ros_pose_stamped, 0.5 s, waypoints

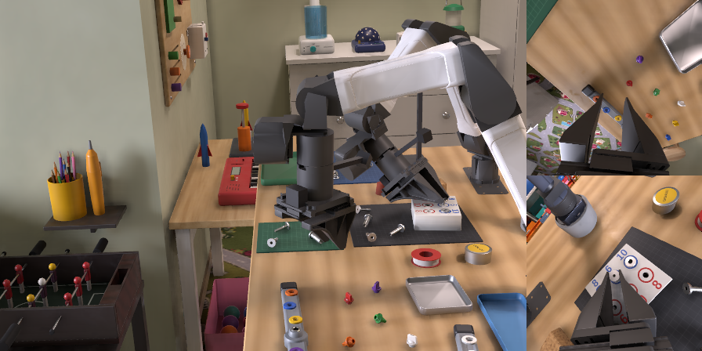R 202 -46 56, -62 35 -70, 62 77 -16, 16. L 425 270 104, 3 -2 -100, -70 72 -4, 36. Camera 428 1352 580, 9 -94 -32, -100 -8 -5
right_pose: {position: {x: 0.2015, y: -0.0460, z: 0.0563}, orientation: {x: -0.334, y: -0.860, z: -0.056, w: 0.381}}
right_gripper: {position: 0.0163}
left_pose: {position: {x: 0.4248, y: 0.2703, z: 0.1037}, orientation: {x: -0.377, y: 0.926, z: -0.015, w: 0.011}}
left_gripper: {position: 0.0356}

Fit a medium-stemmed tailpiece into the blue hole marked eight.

right_pose: {position: {x: 0.2015, y: -0.0460, z: 0.0563}, orientation: {x: -0.334, y: -0.860, z: -0.055, w: 0.382}}
right_gripper: {position: 0.0283}
left_pose: {position: {x: 0.4245, y: 0.2700, z: 0.1036}, orientation: {x: -0.376, y: 0.927, z: -0.016, w: 0.007}}
left_gripper: {position: 0.0352}
